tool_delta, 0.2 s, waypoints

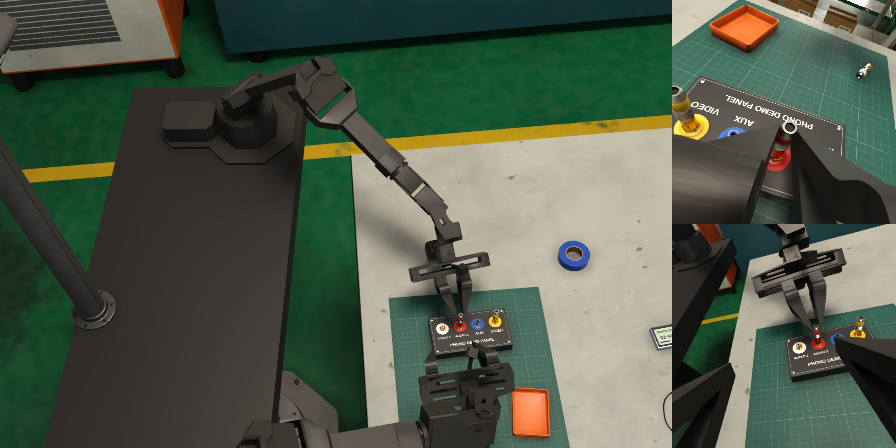R 86 1363 647, -13 52 85, 99 1 14, 66. L 109 1482 783, 17 59 -79, -98 0 -21, 9. Camera 1546, -7 83 56, 100 8 0

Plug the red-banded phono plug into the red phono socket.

R500500500500500501499 L500500500500500500491
